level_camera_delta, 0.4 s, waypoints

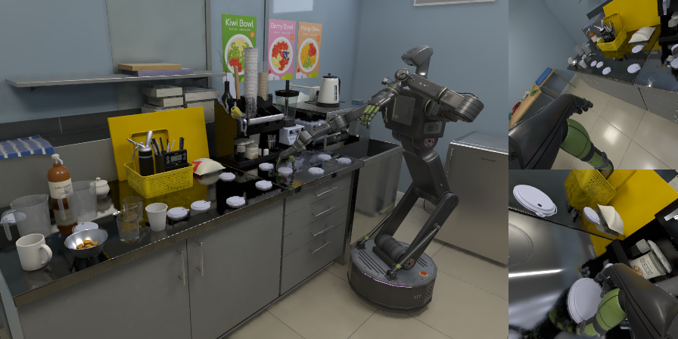R 198 693 1978, -1 99 11, -100 -1 4, 57, tips 14 -2 125, 15 95 126, 6 44 71, -10 40 63, -21 39 57. L 551 317 1571, 0 100 0, 96 0 27, 96, tips 15 12 123, 21 -106 124, 4 -106 125, -13 -107 122, -28 -104 102. Base. Camera 707, 1 33 94, 100 -2 0

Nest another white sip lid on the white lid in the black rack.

R500475500501500500485t501508501i500494501m500500495r500501496l500502497 L500500500500500500500 B500500500
